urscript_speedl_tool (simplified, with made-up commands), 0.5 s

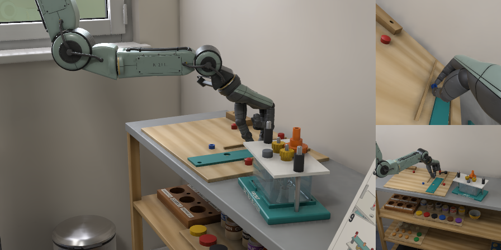R 183 446 1381, 10 98 -15, 95 -5 32, 2, tips 19 40 148, 22 70 150, 8 53 83, -13 50 73. Camera 477, 0 28 96, 100 1 0

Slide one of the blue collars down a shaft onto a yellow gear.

speedl(in_tool([-0.002, -0.007, 0.000, 0.00, 0.00, 0.00]), a=5)
rq_move(245)
set_thumb([0.000, -0.012, 0.001])
set_index([-0.002, 0.012, 0.003])
set_middle([0.000, 0.000, 0.002])
set_ring([0.000, 0.000, 0.000])
